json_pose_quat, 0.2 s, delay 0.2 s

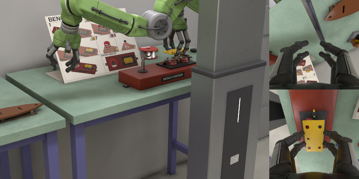R 263 -91 118, 0 0 -100, 100 0 0, 50, tips 19 -33 146, 18 33 146, -18 33 146, -18 -33 146. L 242 480 151, 41 4 -91, 42 88 22, 30, tips 18 23 146, 18 -23 146, -18 -23 147, -18 23 147. Base. Camera -1075 1152 569, 75 -57 -33, -60 -80 0
{"right": {"position": [0.263, -0.091, 0.118], "rotation": [0.002, -0.707, -0.707, 0.001], "gripper": 0.050, "thumb": [0.019, -0.033, 0.146], "index": [0.018, 0.033, 0.146], "middle": [-0.018, 0.033, 0.146], "ring": [-0.018, -0.033, 0.146]}, "left": {"position": [0.242, 0.480, 0.151], "rotation": [0.198, 0.234, 0.950, 0.067], "gripper": 0.030, "thumb": [0.018, 0.023, 0.146], "index": [0.018, -0.023, 0.146], "middle": [-0.018, -0.023, 0.147], "ring": [-0.018, 0.023, 0.147]}, "base": [0.000, 0.000, 0.000]}

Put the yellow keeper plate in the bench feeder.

{"right": {"position": [0.263, -0.092, 0.099], "rotation": [0.000, -0.705, -0.709, 0.004], "gripper": 0.035, "thumb": [0.019, -0.020, 0.143], "index": [0.018, 0.013, 0.141], "middle": [-0.018, 0.014, 0.141], "ring": [-0.018, -0.013, 0.141]}, "left": {"rotation": [0.197, 0.234, 0.950, 0.067], "middle": [-0.018, -0.022, 0.146]}}
